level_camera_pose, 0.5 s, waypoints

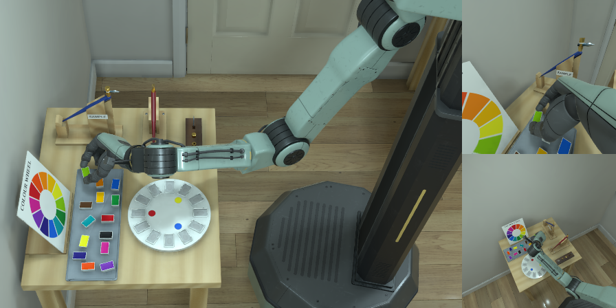R -275 1411 940, -62 77 -17, -27 -1 96, 14, tips 20 33 149, 21 79 150, 8 53 83, -14 49 74. Camera 1460, 5 81 58, 100 -6 0
R431853485438577483473499596014t500500500i500500500m500500500r500500500

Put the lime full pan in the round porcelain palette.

R444850483451579464440500580000t502505499i501495499m500500499
